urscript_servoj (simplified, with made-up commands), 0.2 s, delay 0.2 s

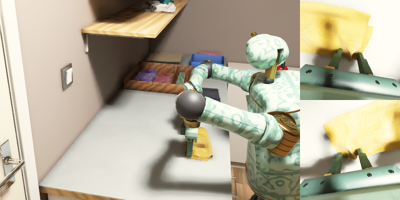R joints 104 41 -91 127 121 -107 115, 427 -137 20, 2 2 -100, -7 100 1, 42. L joints 128 17 -114 121 121 -76 122, 405 41 20, 1 -1 -100, -7 100 -2, 42. Torso joints 192. Base. Camera 359 1218 740, 17 -90 -39, -98 -20 3
right: servoj([1.8212, 0.7160, -1.5894, 2.2093, 2.1098, -1.8641, 2.0131])
right: rq_move(157)
left: servoj([2.2287, 0.3044, -1.9880, 2.1060, 2.1185, -1.3297, 2.1325])
left: rq_move(157)
set_torso([0.192])
set_base([0.000, 0.000, 0.0000])

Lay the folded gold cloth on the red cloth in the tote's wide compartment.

right: servoj([1.8166, 0.7177, -1.5907, 2.2089, 2.1037, -1.8626, 2.0099])
left: servoj([2.2241, 0.3031, -1.9905, 2.1037, 2.1122, -1.3274, 2.1324])
